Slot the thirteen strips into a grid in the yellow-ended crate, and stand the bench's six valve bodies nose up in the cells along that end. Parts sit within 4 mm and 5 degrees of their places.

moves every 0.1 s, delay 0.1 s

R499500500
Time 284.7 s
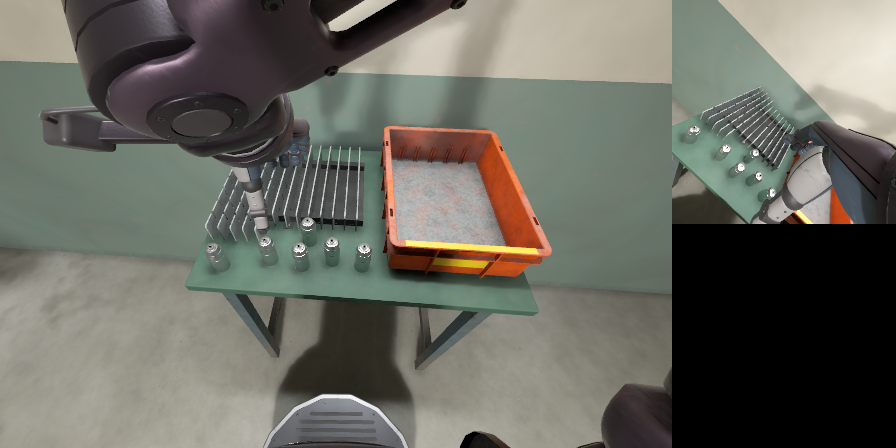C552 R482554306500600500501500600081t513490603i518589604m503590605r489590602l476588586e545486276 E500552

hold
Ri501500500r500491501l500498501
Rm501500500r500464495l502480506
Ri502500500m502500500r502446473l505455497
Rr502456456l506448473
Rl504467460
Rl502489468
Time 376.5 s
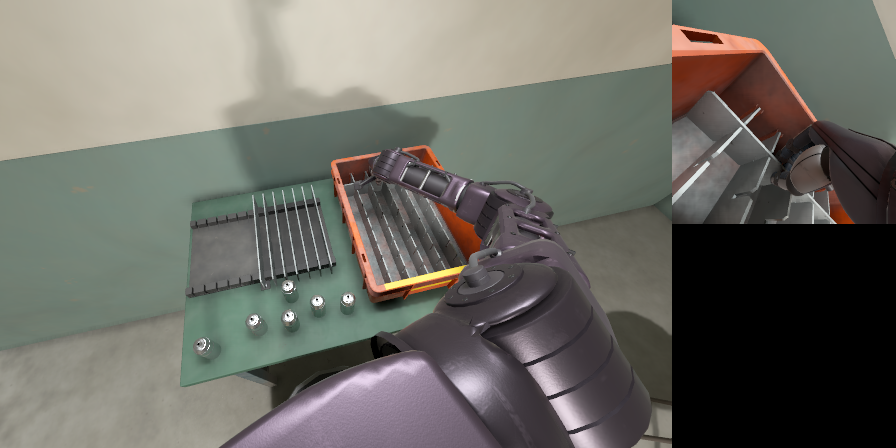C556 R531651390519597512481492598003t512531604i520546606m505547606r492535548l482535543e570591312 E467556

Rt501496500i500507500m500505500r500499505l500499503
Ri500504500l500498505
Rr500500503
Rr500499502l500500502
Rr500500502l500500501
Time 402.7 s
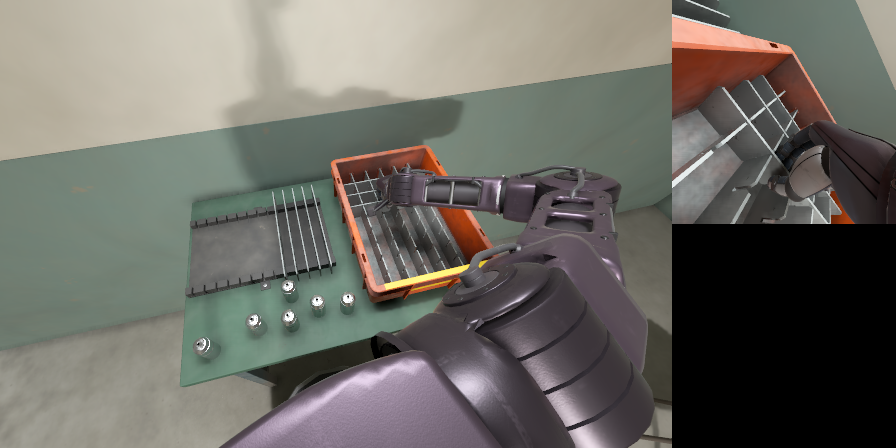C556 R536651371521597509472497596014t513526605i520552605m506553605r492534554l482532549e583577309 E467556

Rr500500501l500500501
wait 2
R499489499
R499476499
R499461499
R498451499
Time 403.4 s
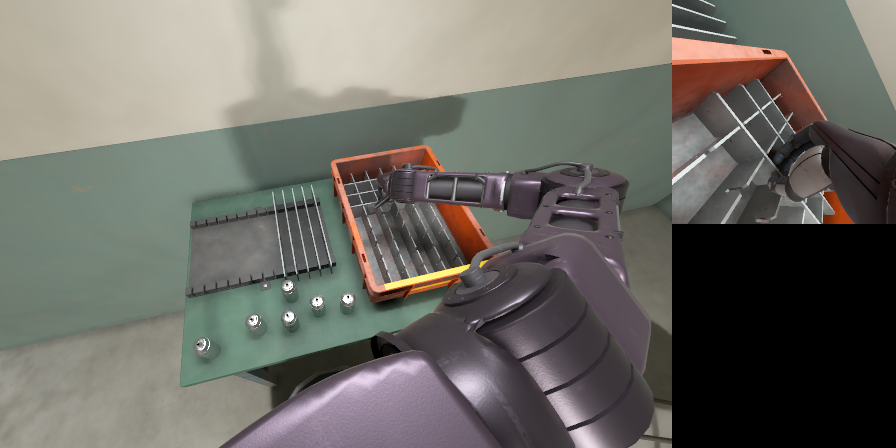C556 R536645370521597509472497596014t513526605i520552605m506553605r492534555l482532550e585572309 E467556

R492452496500496500500
R486462493500492500500
R480477492500487500500
R477490491499483500500
R474497489499481499500
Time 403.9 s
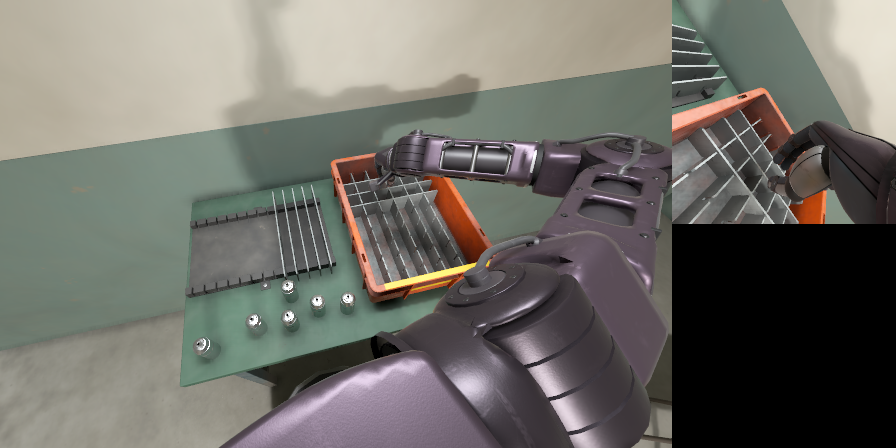C556 R530626368519597512459497591014t513526605i520552605m506553605r492534555l482532550e587564310 E467556

R472500488500480499500
R471501488500481500500
R471502488499480500500e494505505
R471501488499480500500
R472501488500481500500
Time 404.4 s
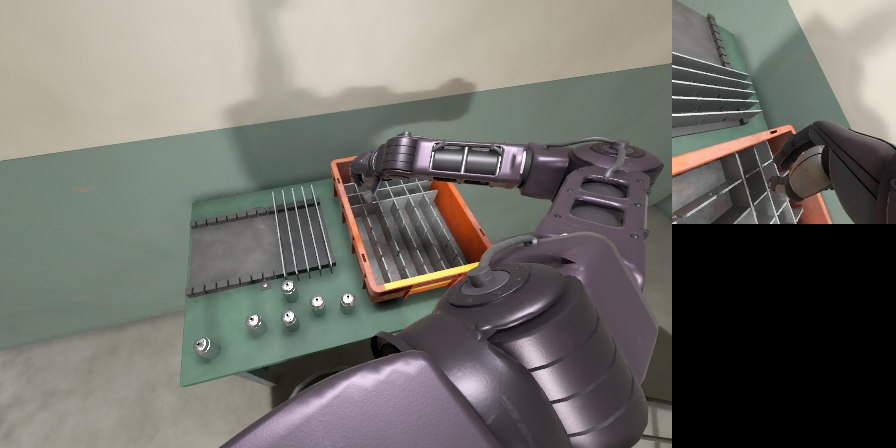C556 R515626363515597518430498571014t513526605i520552605m506553605r492534555l482532550e584568312 E467556

R471501488500481500500
R471501488499480500500
R471501488499480500500
R472501488499480500500
R472501489500481500500
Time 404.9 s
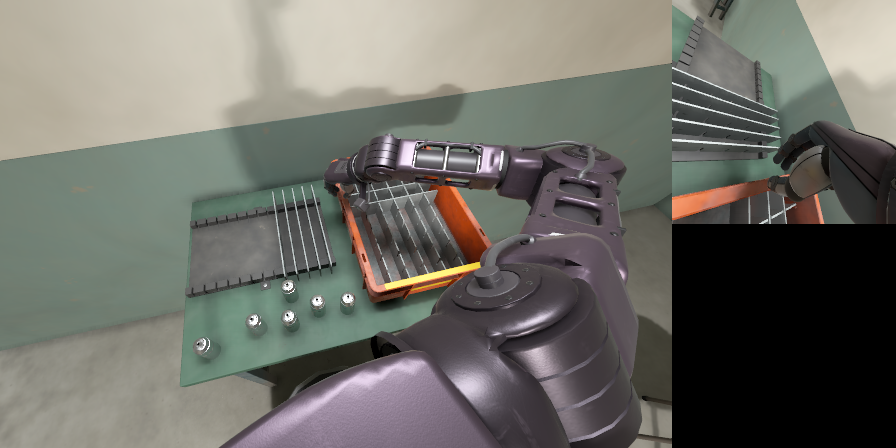C556 R500627357508597521409499542014t513526605i520552605m506553605r492534555l482532550e578573316 E467556

R472502488500481500500
R472503488499480500500
R472505488499480499500
R468509487500481499500
R463514485500482500500
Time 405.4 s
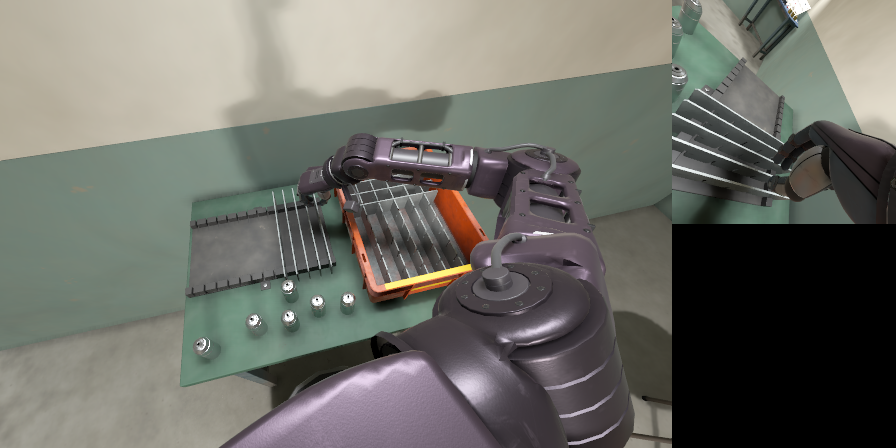C556 R485629351502598522400500508014t513526605i520552605m506553605r492534555l482532550e568579320 E467556

R460520484499483500500
R459524483500484500500
R465522486500487500500
R475516489500491500500
R487508494500495500500
